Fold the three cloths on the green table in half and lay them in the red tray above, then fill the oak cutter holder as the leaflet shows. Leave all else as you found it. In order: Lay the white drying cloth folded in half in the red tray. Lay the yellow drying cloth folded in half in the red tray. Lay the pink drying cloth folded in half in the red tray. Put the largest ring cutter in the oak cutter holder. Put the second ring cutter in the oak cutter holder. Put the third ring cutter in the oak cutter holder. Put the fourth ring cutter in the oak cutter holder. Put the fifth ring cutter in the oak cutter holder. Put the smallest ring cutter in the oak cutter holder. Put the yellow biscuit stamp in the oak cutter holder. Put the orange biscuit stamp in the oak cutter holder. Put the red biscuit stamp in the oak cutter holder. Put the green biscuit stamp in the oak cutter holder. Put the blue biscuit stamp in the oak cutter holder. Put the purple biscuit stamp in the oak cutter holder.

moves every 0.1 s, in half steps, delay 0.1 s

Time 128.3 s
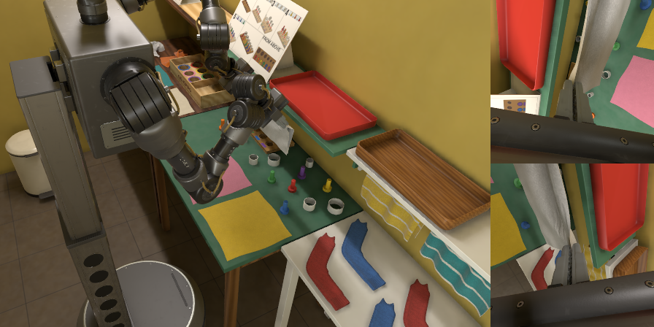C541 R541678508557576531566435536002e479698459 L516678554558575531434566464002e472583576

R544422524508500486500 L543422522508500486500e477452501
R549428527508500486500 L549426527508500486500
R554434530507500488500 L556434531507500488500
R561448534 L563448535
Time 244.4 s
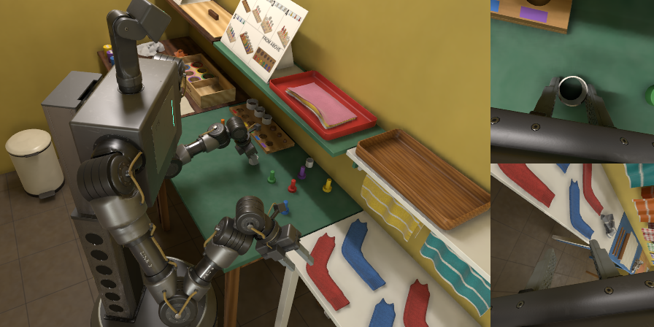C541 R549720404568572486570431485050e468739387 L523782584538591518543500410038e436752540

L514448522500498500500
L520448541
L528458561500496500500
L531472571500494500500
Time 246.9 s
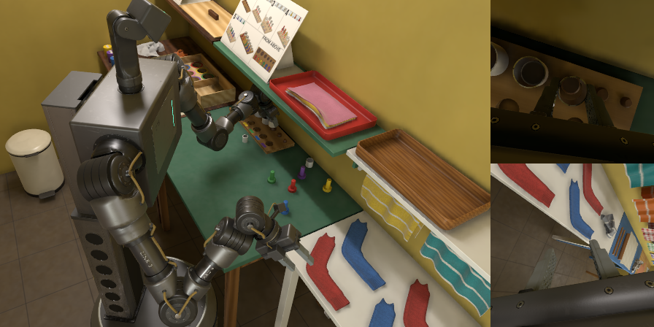C541 R549720404568572486570431485050e468739387 L547772640535591523555500416038e478742571

L502514501
L500512500
L500512500
L500512500
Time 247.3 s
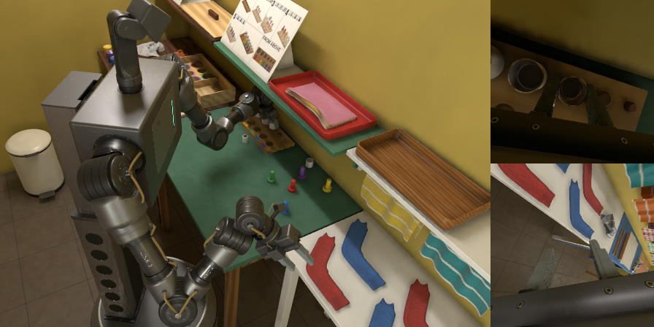C541 R549720404568572486570431485050e468739387 L548775641535591523555500416038e478742571

L500512500
L500508500
L500506500
hold
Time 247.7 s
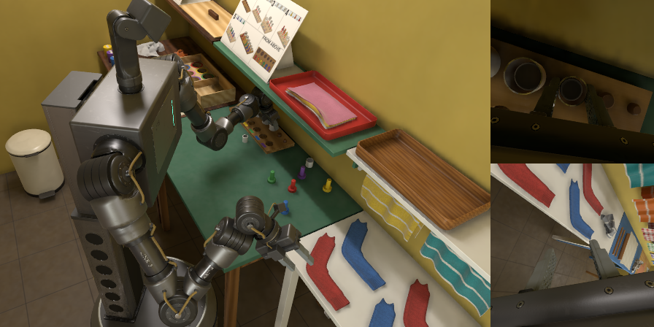C541 R549720404568572486570431485050e468739387 L548777641535591523555500416038e478742571

hold
L498502499500500500509
hold
hold
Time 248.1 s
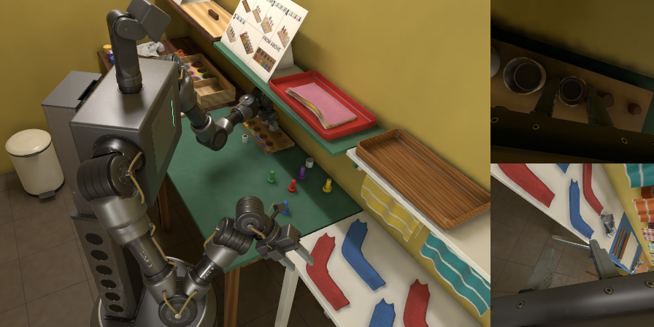C541 R549720404568572486570431485050e468739387 L548777641535591523555500416038e478742571

hold
hold
hold
L498480499
L497462493
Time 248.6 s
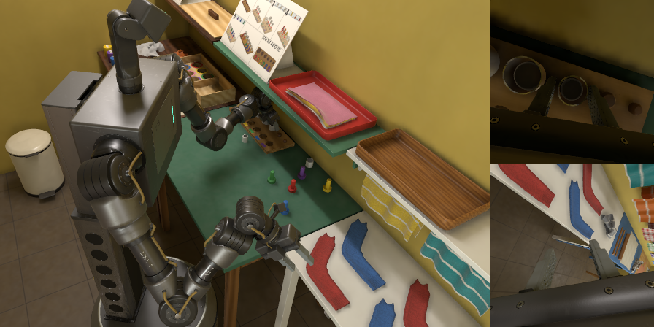C541 R549720404568572486570431485050e468739387 L548778641535591523555500416047e478742571

L499456474
L500464451
L513478433500502500500
L526490422
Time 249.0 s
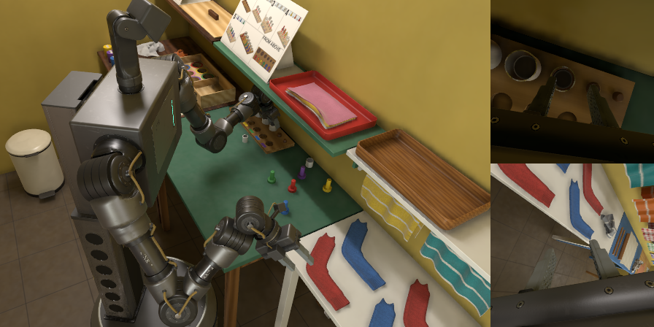C541 R549720404568572486570431485050e468739387 L548770634536591523555500416047e477743569

L535498419499504502500
L538500419
L541500418500504500500
L539500420
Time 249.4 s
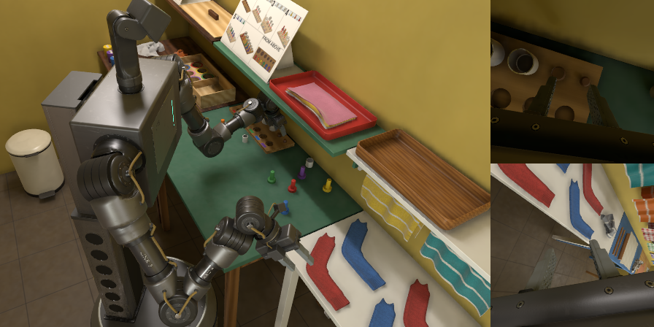C541 R549720404568572486571431485050e468738387 L555769618535591522553500415047e474745565

L543498422500504500500
L543500422
L544502424498504499500
L547502423
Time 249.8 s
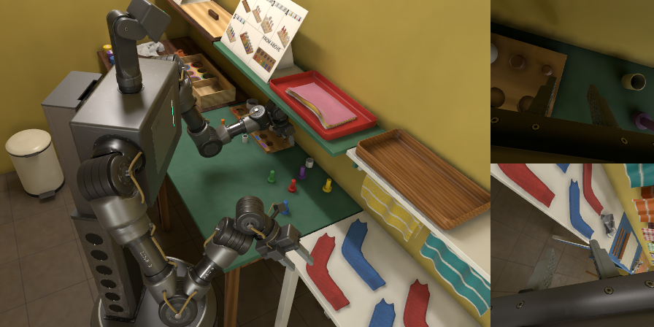C541 R549720404568572486570431485050e468738387 L563769602536591522551501414047e474745566

L549500424498504499500
L551502428500504500500
L553506435500504500500
L553510447500504500500
